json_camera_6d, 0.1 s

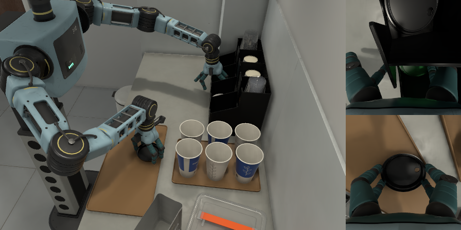R -94 139 1092, 0 74 67, 74 45 -50, 83, tips 18 -49 132, 19 50 132, -19 48 132, -19 -48 132. L 195 -139 1358, 15 73 67, 94 9 -32, 112, tips 19 56 131, 19 -92 115, -19 -40 131, -19 64 130. Base. Camera 855, 0 -74 -67
{"right": {"position": [-0.094, 0.139, 1.092], "rotation": [0.675, -0.494, 0.548, 0.738, 0.449, -0.504], "gripper": 0.083, "thumb": [0.018, -0.049, 0.132], "index": [0.019, 0.050, 0.132], "middle": [-0.019, 0.048, 0.132], "ring": [-0.019, -0.048, 0.132]}, "left": {"position": [0.195, -0.139, 1.358], "rotation": [0.293, -0.677, 0.675, 0.944, 0.095, -0.316], "gripper": 0.112, "thumb": [0.019, 0.056, 0.131], "index": [0.019, -0.092, 0.115], "middle": [-0.019, -0.040, 0.131], "ring": [-0.019, 0.064, 0.130]}, "base": [0.000, 0.000, 0.000]}

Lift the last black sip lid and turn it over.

{"right": {"position": [-0.094, 0.139, 1.093], "rotation": [0.675, -0.492, 0.550, 0.738, 0.452, -0.501], "gripper": 0.068, "thumb": [0.018, -0.045, 0.132], "index": [0.019, 0.041, 0.132], "middle": [-0.019, 0.039, 0.132], "ring": [-0.019, -0.041, 0.132]}, "left": {"position": [0.197, -0.138, 1.359], "rotation": [0.295, -0.677, 0.675, 0.945, 0.100, -0.312], "gripper": 0.112, "thumb": [0.018, 0.056, 0.131], "index": [0.019, -0.092, 0.115], "middle": [-0.019, -0.040, 0.131], "ring": [-0.019, 0.061, 0.132]}, "base": [0.000, 0.000, 0.000]}
